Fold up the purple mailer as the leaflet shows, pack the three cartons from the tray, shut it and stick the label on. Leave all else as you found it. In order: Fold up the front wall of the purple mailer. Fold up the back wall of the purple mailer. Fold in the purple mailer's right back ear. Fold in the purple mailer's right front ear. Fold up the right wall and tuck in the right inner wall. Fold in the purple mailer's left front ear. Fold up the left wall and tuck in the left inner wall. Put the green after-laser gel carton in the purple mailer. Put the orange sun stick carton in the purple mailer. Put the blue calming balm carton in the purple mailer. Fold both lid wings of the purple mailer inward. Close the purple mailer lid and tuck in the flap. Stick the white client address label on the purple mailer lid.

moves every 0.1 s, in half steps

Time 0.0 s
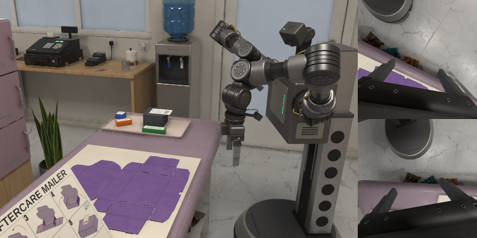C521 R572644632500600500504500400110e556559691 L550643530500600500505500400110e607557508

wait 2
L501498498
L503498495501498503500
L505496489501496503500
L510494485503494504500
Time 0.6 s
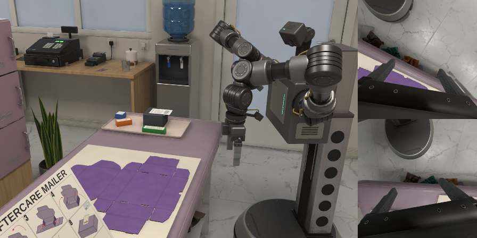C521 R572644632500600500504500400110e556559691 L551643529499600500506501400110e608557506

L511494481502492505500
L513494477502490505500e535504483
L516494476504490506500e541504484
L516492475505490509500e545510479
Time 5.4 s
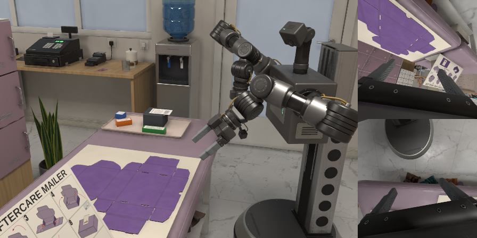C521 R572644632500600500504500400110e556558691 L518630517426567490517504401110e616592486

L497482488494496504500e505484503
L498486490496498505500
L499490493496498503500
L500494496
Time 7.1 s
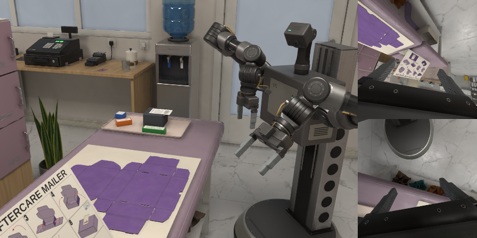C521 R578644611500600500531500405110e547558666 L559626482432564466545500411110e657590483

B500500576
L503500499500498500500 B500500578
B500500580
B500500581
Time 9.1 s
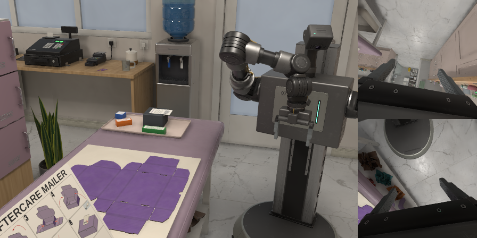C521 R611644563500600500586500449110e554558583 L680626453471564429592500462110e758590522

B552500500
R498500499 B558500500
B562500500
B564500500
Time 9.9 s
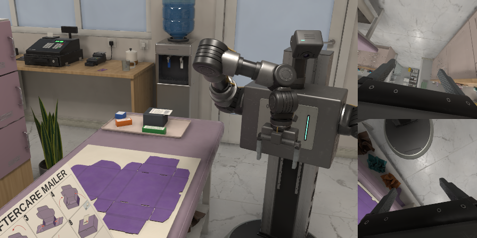C521 R585645520500600500586500449110e529558541 L655627410471564429592500462110e733590480

B531500499
B517500499
B506500498
B500500493
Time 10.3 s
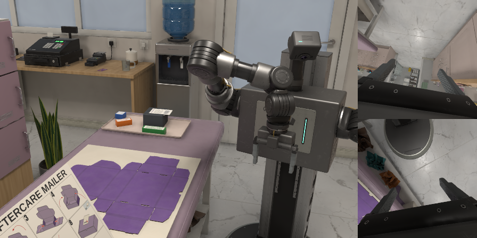C521 R582644514500600500586500448110e524558533 L651627404470564429592500461110e728590472

B499500483
B500500472
L495502497 B500500461
R497500501 L494500499 B500500452
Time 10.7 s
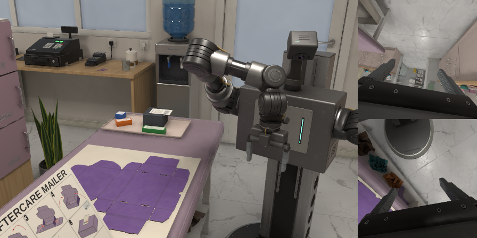C521 R575644518500600500580500441110e520558541 L633627402464564432588500453110e719590464

R498500504 B500500444
B500500438
R497500501 L498500499 B500500431
B500500425
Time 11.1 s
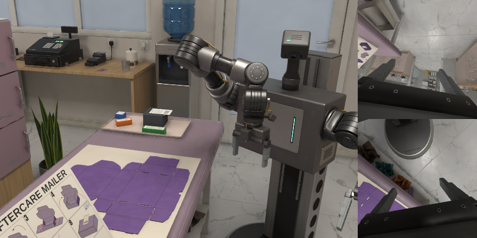C521 R563644528500600500567500426110e514558560 L597627402451564441577500436110e694590447

L497498501 B500500423
B500500421
B500500419
B500500420
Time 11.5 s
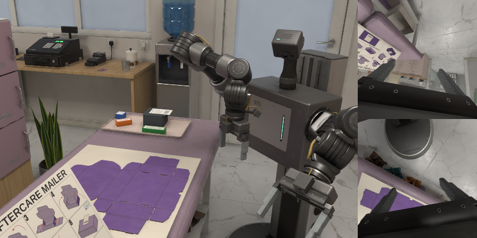C521 R550644542500600500548500412110e510558585 L554626412439564454560500420110e659590432

L499500502 B500500423
B500500427
B500500431
B500500439
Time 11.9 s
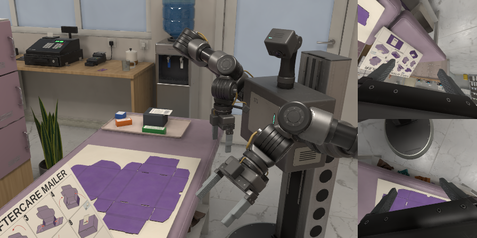C521 R543644558500600500528500404110e513558608 L518627430430564468541500409110e624590427

B500500445
L503498499 B500500454
B500500462
R501500498 L503500499 B500500472
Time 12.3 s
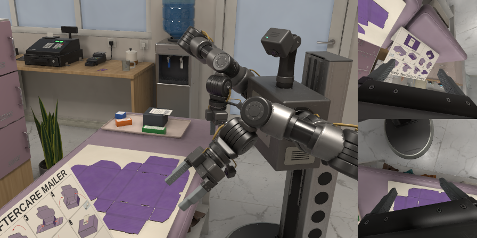C521 R540644568500600500515500401110e517558623 L499626444427564478529500404110e601590427

L503500499 B500500483
L504500497
hold
hold
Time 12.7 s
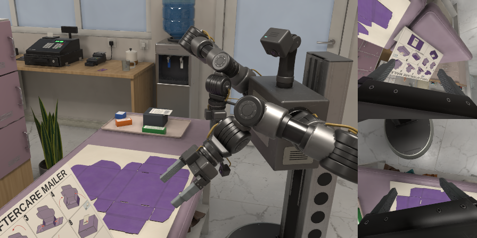C521 R540644569500600500513500401110e519558626 L496626447426564479527500404110e597590428

hold
R500500500
hold
hold
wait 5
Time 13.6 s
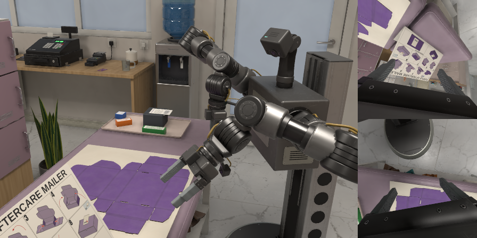C521 R540644569500600500513500401110e519558626 L496626446426564479527500404110e597590428

R500500500500524500493 L492508521496512489500
R499500502500552500482 L486518540495524478500
R499500502500580500500 L480524550493532472500
R499500502500596500484 L480524550493532472500
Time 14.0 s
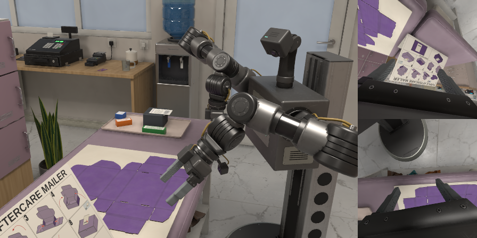C521 R539644569500600500483500401092e518559626 L494629452432572486514495401110e592586430

R500500500500606500500e508488502 L480524550493532472500
R501500498500608500489 L480522550494532471500
R500498500500610500500e505492503 L483522550492530470500
R502500501500610500489 L483522550491530472500
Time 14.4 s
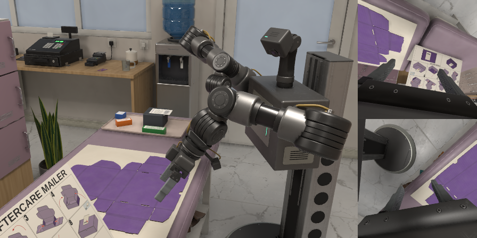C521 R540644569500600500422500437070e519558626 L490634462445583496491489401110e581579435

R499500502500608500500 L481524549493532472500e439464540
R500500500500608500489 L481522549493532472500
R500500500500608500500 L483522550493532472500
R500500500500608500489e510488502 L482522551493532472497
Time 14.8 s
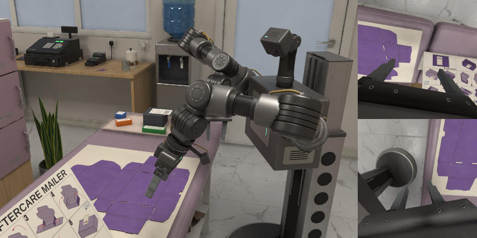C521 R540644569500600500400500506048e517560626 L487638472461592501468488406110e568573444

R499500502500608500500 L482524551494534475500
R502498501499606502493e507490503 L482522551495536478495
R502500501500592500500 L480522552494536480500
R498502499500576500500 L476524555496536480500
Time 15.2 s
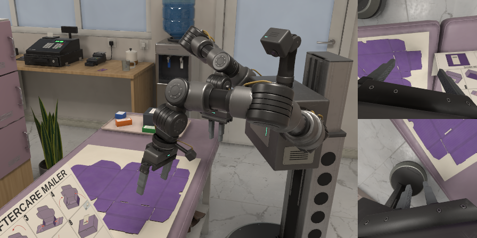C521 R540644569500600500427500569030e519558626 L483643482478597505445491417109e555570454

R485512489500558500500 L475524557495538482500
R472522476500546500500 L477524558497540483490
R466530468500540500500 L476524555500540487500
R464532468500540500500 L475524557501540489493e450502563
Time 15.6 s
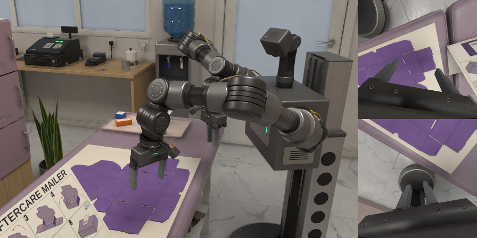C521 R535648565500600500456500590030e517562623 L479648493491599507424498435095e543570467

R464532468500540500500 L474524559502540492500e454504560
R464530469500538500500 L473522560503542495492e456506559
R464530469499538502500 L472524560506542496500
R463532467499540502500 L472524560507542499491
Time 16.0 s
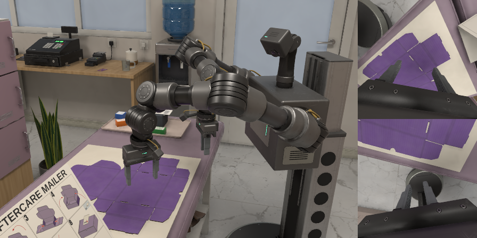C521 R528654559500600500481500598030e515568617 L473652505498599510409503459080e534571479

R464532468499540502500e499524471 L472524560508540502500e466528539
R464532468500538500500e503516470 L472522560510540502492e467530537
R464530468500538500500 L473524558510540502500
R464530468499540502500 L472524560509542504491
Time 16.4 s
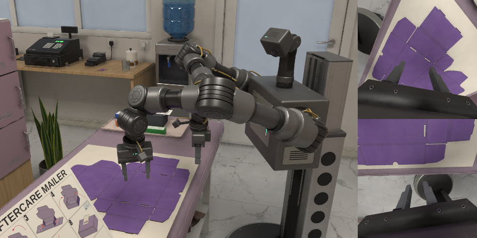C521 R521661553501600500508500600030e515573612 L468657516501599517401504486063e528576487

R464532469499540502500 L472524560511542505500
R465528470499536502500 L472524560512542503491
R478518481500524500500 L473522558512540503500
L476522555510538502500
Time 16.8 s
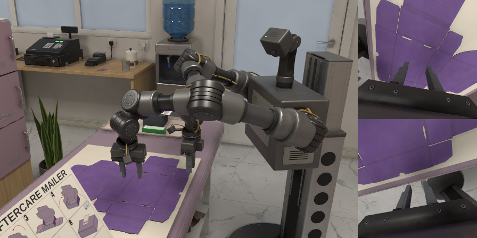C521 R514666547500600500532500595030e514579606 L462662528505597523401502515045e522581497

R500502500 L485512537505524503500
L494504517
hold
hold
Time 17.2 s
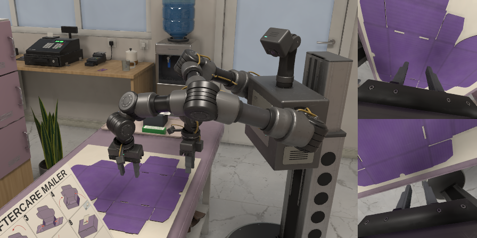C521 R514666547500600500532500595030e514579606 L460664533507597525403500526045e520584502

hold
hold
L500500500
hold
hold
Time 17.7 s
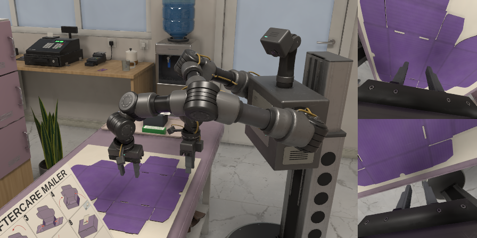C521 R514666547500600500532500595030e514579606 L460664533507597525403500525045e520584502

R496536494501500498500 L503538521515500496500
R493572488502500496500 L507576541529502494500
R493588488 L507598537528502491500
R492574494 L501586521520500496500
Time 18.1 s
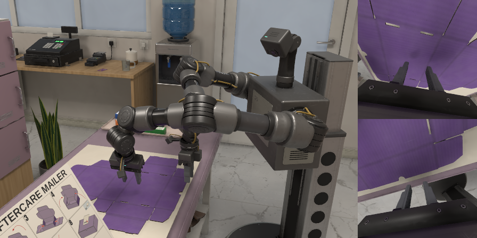C521 R513677545502600501532498595030e513587603 L461676538510592537403500526045e518594498

R497552501 L502556514
R499530502 L503530508
R499514502 L502516501500500500500
L501516498
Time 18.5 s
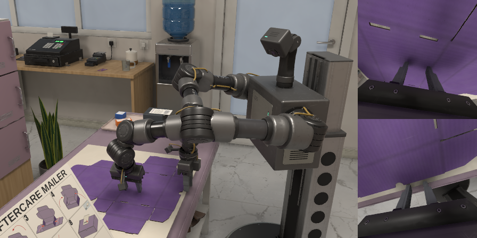C521 R513685545502600501532498595030e511592602 L461683540511590541403500526045e517601497

L501520498
R498500499 L501526498
hold
L501528498
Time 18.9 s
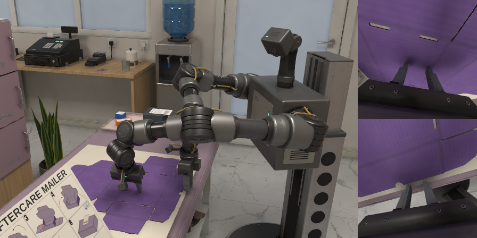C521 R513685545501600501532499595030e511592602 L461683540511590542403500526045e517601497

hold
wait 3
R492502498
hold
hold
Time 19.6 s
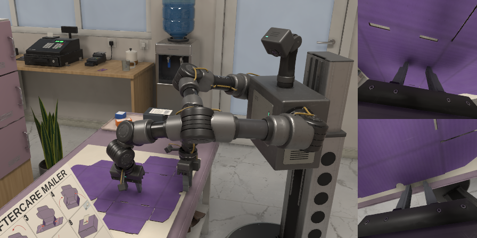C521 R512685545501600501532499595030e511592602 L461683540511590542403500526045e517601497

hold
R491502500
R484500501
R481500502
R479500503500500500500
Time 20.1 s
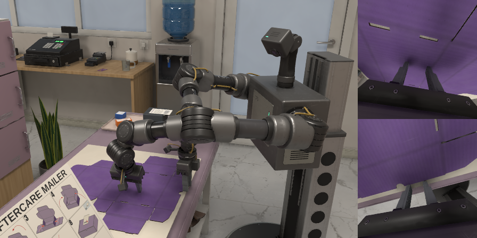C521 R512684545502600501531498595030e511592602 L461683540511590542403500526045e517601497

R479502503
R479502503498502504500
R479500503490504506500
R477498502480504510500 L501528498
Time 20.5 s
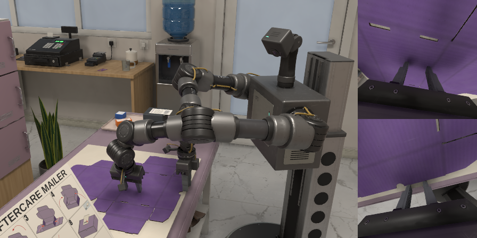C521 R512684545503600498530501595029e510593604 L461683540511590542403499526045e517602498

R479496501473504514500e474492559
R479496503473504514500
R479496503484496510500
R479500503494490508500
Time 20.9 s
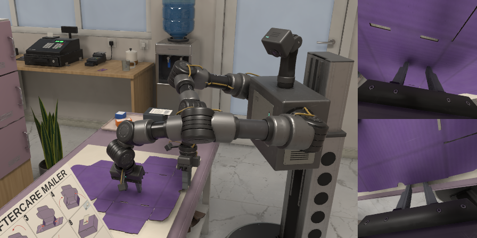C521 R511683545498598483529517594030e506592614 L461683540510590542403499526045e517602497

R481502502501484507500
R486500502501484507500
R483492503499488506500
R481486502
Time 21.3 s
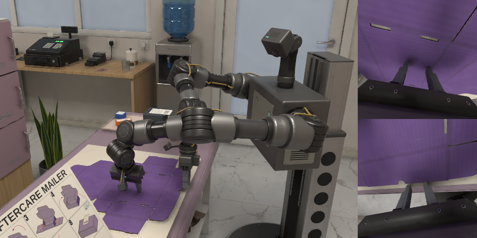C521 R511683546497598482519518597030e506591615 L461683540510590542403499525045e517602497

R479478503
R477474502
R473468505
R468466507
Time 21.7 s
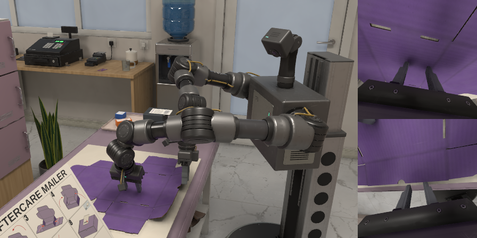C521 R510678546497598482518519597030e506588616 L461683540510590542403499525045e517602497

R458466509507500503500
R447468513515500501500
R439476517521504497500
R433484524523508498506
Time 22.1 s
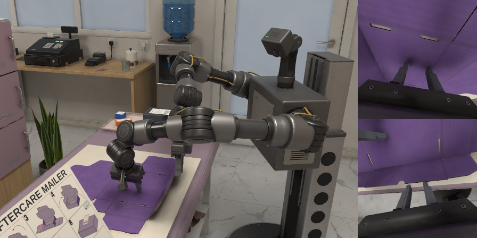C521 R503670548499599489519511598030e509583614 L461683540510590542403499525045e517602497

R433496528521510499500
R438504528514510502500
R457508520508506502500
R477506511
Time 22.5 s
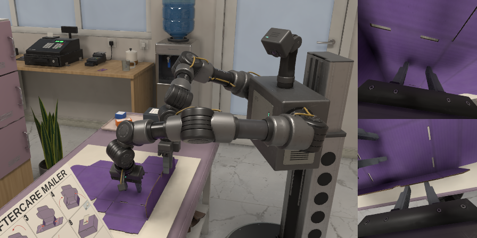C521 R493670553499600499525501597036e511582610 L461683540511590542403500525045e517602497

hold
hold
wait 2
R476514504501502503500
R461524508502502505500
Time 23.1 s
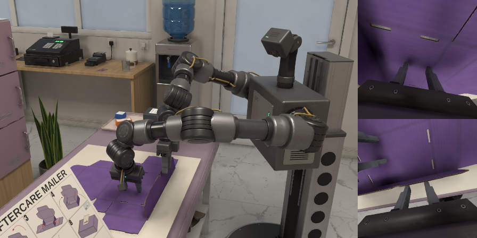C521 R492670553498600500525501597036e511583610 L461683540510590542403499525045e517602497

R455534510502500505500
R462540511502500505500
R468540507
R473536505
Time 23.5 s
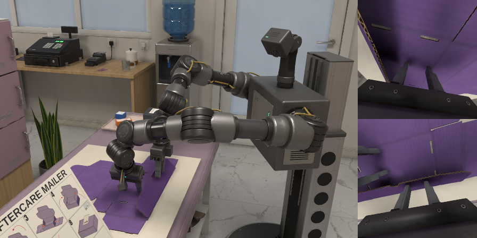C521 R485675555495600501525501597036e509586610 L461683540510590542403499525045e517602497

hold
R483520503502502501500
R489492504500514496500
R490462506497526492505
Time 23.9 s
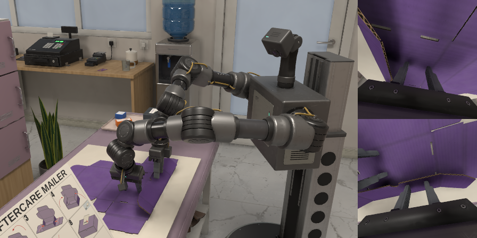C521 R484676555496600501527500596036e509587609 L461683540510590541403499526044e517602497

R487448509497538492500e506470512
R482452509500542496510 L500522496498500499517
R480464508501542498500 L492494480493496501500
R481474507500542500504 L480464462487488500524
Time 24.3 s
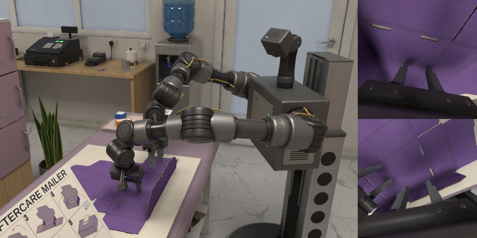C521 R482666557500600500552500585046e510583611 L461683539511591540403500525048e517601497

R486490507500542500500e498496504 L474454461487478500500
R491500505500544500503e498504499 L479464474487468498511
R492510503500544500500e499504497 L481486480490462498500
R491518500500542500504e499506497 L479496479491460496506
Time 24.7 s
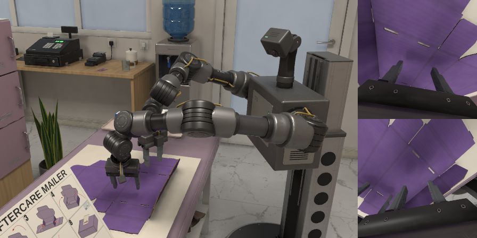C521 R479666558500600500575500567053e510583611 L456676532504594534400502505073e517596498

R490518502500542500500 L479496479491460496500
R492518503500542500504 L482494482491460496504
R494516504500542500500 L479494483493460497500
R495520502500542500505 L479498483495460497500
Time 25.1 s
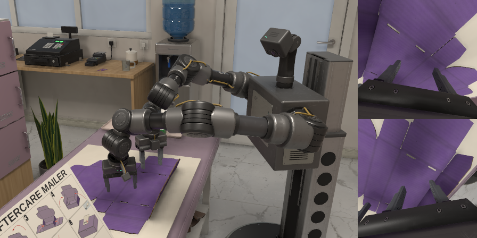C521 R478669559500600500590500543061e509586611 L452675529498596529403505478083e517597499

R495524502498542499500e490518506 L477498483495460497500
R497526501496542500505 L479498483496462498500
R499528502496542500500 L478498485498460499500
R502530501497542501504 L478500485500460500503
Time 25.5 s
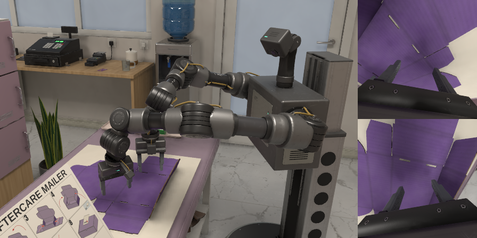C521 R477674559500600498599501515071e507590613 L448675525492596525412505452083e517598499

R500530500497542501500e491518509 L476502484500460500500
R501530498496542500505e493512510 L478502485500460500500
R500530500496542500500 L477500487499460502500
R500530500496540498500 L478500485499460502500
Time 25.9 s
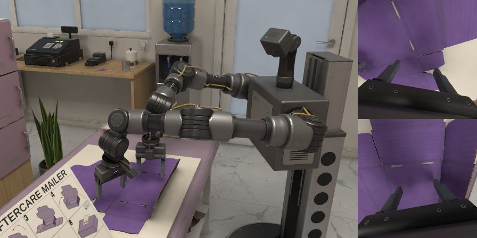C521 R477680559499600496599501486080e505594615 L443675523485596522429505430086e516601500

R500528500498526499500 L479500483500460500500e498504508
R500526500 L478502485500460500500e498502514
R502526501 L478500485500460500500e496506518
R499524502 L478500485499460502500
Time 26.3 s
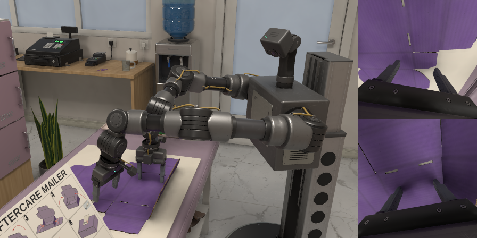C521 R477684559499600495597500474080e504597615 L439675520480596517450505413086e516602502

R499526502 L476502484500460500500
L476504484498462499500
L482504491498476499500
hold
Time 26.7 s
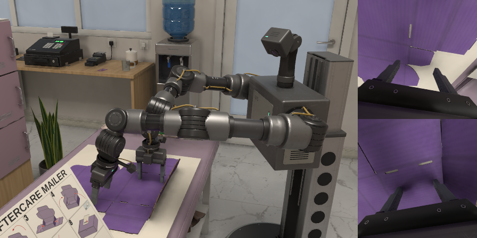C521 R477684559499600495597500474080e504598615 L436675517476596511472504404086e514604508

L496502498500498500500
hold
hold
hold
hold
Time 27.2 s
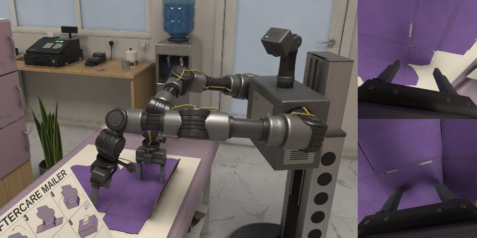C521 R477684559499600495597500474080e504598615 L436675517476596511473504404086e514604508

hold
L494506499
hold
hold
L496504500
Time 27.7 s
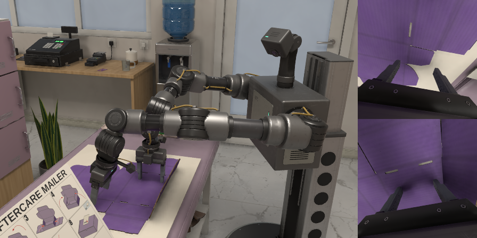C521 R477684559499600495597500474080e504598615 L435675517476596511473504404086e514605509

hold
hold
L496532500
L496556500501498498500
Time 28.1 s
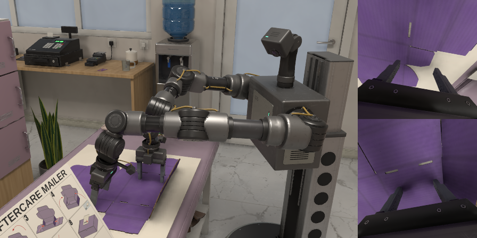C521 R477684559498600495597500474080e504598615 L435678517476596511473504404086e514606509

L495556502
L496534503
L498516508
L500506513
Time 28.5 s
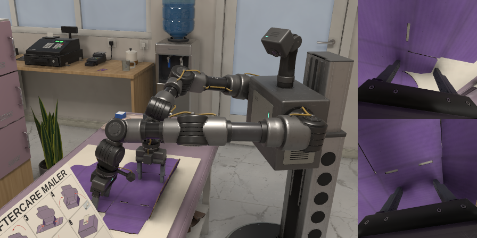C521 R477684559499600495597500474080e504598615 L435684518476596511474504403087e514611510

hold
L498502508
L499492506
L500480509
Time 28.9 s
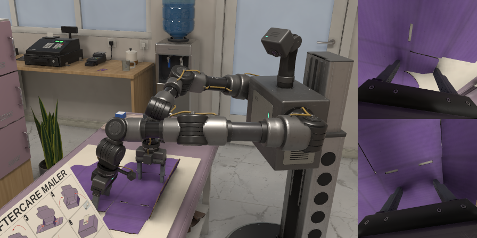C521 R477684559499600495597500474080e504598615 L435683518476596510474504403087e514610510

L499472511
L500472513501500498497
L501474516
L503474521
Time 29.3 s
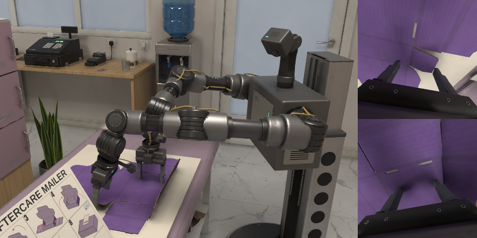C521 R477684559499600495597500474080e504598615 L435676520476597510475503403085e514606511

L504478524
L503482521
L497502496
L489526472
